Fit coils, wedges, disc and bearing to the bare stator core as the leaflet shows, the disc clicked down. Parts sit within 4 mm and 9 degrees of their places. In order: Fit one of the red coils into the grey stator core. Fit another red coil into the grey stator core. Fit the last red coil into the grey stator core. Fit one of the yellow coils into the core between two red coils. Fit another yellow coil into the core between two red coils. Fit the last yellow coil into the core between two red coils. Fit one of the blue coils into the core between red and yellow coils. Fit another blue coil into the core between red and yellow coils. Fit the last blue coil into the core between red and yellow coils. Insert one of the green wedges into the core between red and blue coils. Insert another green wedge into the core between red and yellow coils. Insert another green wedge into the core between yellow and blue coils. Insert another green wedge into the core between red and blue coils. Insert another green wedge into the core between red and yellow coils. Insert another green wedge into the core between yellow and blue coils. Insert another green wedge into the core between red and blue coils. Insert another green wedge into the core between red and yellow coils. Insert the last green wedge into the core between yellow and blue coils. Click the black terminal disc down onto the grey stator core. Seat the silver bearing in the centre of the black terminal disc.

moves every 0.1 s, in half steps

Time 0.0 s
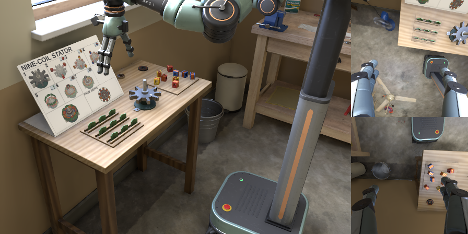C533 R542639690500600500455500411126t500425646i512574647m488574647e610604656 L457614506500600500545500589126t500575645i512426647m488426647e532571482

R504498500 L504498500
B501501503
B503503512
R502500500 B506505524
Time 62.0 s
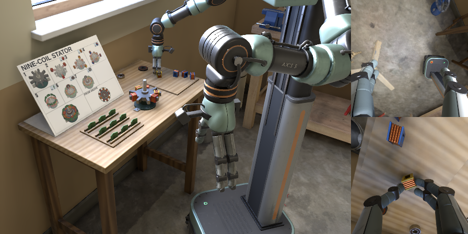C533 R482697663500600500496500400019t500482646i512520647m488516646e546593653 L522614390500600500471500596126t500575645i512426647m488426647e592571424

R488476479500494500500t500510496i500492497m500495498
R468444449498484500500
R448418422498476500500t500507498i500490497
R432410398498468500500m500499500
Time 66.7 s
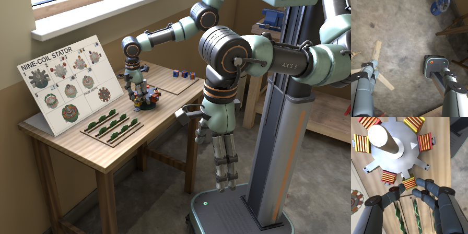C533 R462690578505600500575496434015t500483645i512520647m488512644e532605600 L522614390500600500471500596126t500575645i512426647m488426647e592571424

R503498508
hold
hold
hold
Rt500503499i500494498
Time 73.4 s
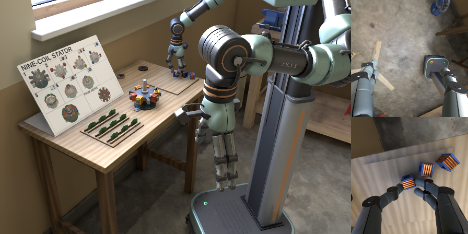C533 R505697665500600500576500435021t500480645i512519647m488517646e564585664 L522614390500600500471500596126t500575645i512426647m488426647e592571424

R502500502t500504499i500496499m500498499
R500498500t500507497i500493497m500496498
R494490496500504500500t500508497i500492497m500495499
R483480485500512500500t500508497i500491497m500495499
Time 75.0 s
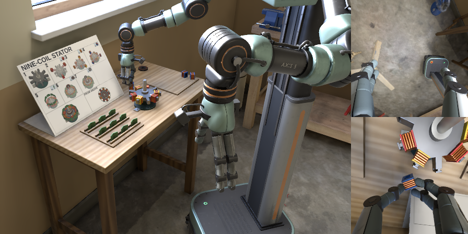C533 R449690613502600495464496407015t500482645i512519647m488510644e523599623 L522614390500600500471500596126t500575645i512426647m488426647e592571424

R461496413498542500500
R487496441500526500500
R502498470500514500500
R511498491
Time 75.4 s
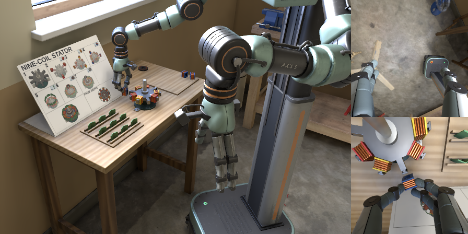C533 R446690602501600495448497415015t500482645i512519647m488510644e517598613 L522614390500600500471500596126t500575645i512426647m488426647e593571423

R512498501
R510500503
hold
hold
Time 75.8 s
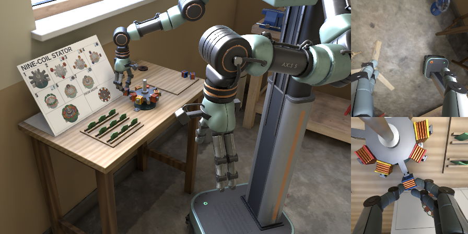C533 R447690602501600495448496415015t500482645i512519647m488510644e519599613 L522614390500600500471500596126t500575645i512426647m488426647e592571424

hold
hold
hold
R504496500
R502496500502498502500
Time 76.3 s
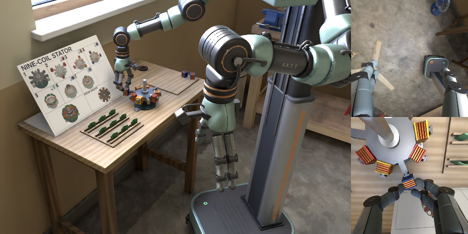C533 R447690602501600495448496415015t500482645i512519647m488510644e519599613 L522614390500600500471500596126t500575645i512426647m488426647e592571424

R502496498504498502500
R506498498
R510498499502498500500
R512498499
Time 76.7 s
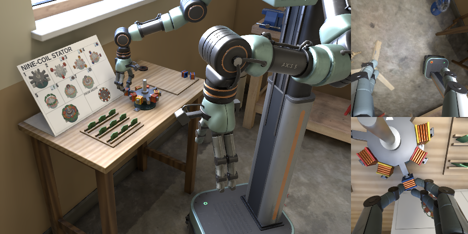C533 R448689601501600497450498414015t500482645i512519647m488510644e521600613 L522614390500600500471500596126t500575645i512426647m488426647e592571424

R510496499
R512498499
R514500499
R512500499
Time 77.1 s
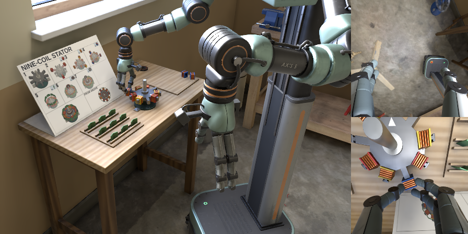C533 R450690601500600497450498414015t500482645i512519647m488510644e523601613 L522614390500600500471500596126t500575645i512426647m488426647e592571424

R512500499
R512498499
R512498501
R508498501
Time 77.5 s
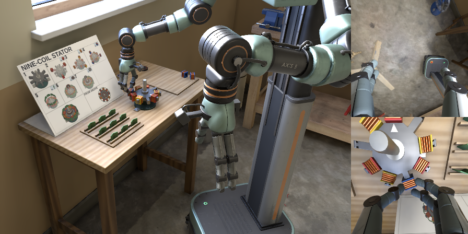C533 R453690600501600497450498414015t500482645i512519647m488510644e526602614 L522614390500600500471500596126t500575645i512426647m488426647e592571424

hold
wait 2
R502498502t500503499i500494498
Rt500499500i500499500
Rt500498500i500502500m500502500
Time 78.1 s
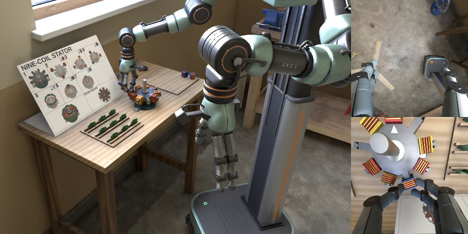C533 R453690600501600497450498414016t500481645i512519647m488510644e526602614 L522614390500600500471500596126t500575645i512426647m488426647e592571424

Rt500497500i500503500m500503500
Ri500503500m500504500
hold
Ri500500499m500506501
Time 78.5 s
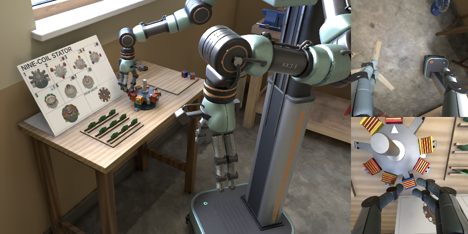C533 R453690600501600497450498414022t500479645i512522647m488513644e526602614 L522614390500600500471500596126t500575645i512426647m488426647e592571424

Ri500499500m500507502
R498498502
R492498503t500499500m500504501
R486498505
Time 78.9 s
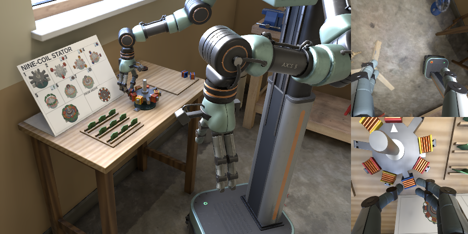C533 R452690600501600497450498414025t500478645i512521647m488520646e525602614 L522614390500600500471500596126t500575645i512426647m488426647e592571424

R479498506
R484498505502502500500t500504501i500495500m500496501
R492500501504506500500
R500500500504508502500t500504500i500495500
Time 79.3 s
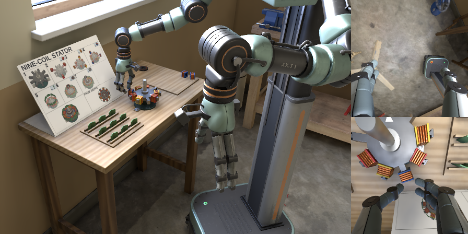C533 R449690601501600499448499415021t500480646i512518647m488518647e521600612 L522614390500600500471500596126t500575645i512426647m488426647e592571424

R502500500502508502500i500498499m500498499
R504498500t500505498i500496499m500495498
R506498500502502500500t500502499i500499499m500498499
R512500501t500504499i500497499m500496499
